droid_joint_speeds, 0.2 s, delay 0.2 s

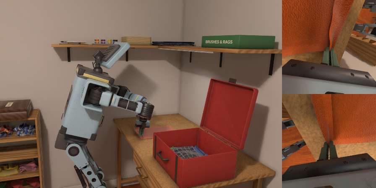R joints 91 12 -101 88 -99 77 -11, 405 -5 32, -14 0 -99, 99 -1 -14, 6. L joints 88 30 -97 70 102 -95 -50, 428 216 27, -58 -1 -82, -82 0 58, 3. Torso joints 468. Base. Camera -112 -1792 767, 27 94 -21, 96 -27 2

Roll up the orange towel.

[0.00, 0.00, 0.00, -0.01, 0.00, 0.00, -0.01, 0.95, 0.05, 0.03, -0.05, 0.08, 0.00, 0.09, 0.03, 0.84, 0.000, 0.000, 0.000, 0.00]
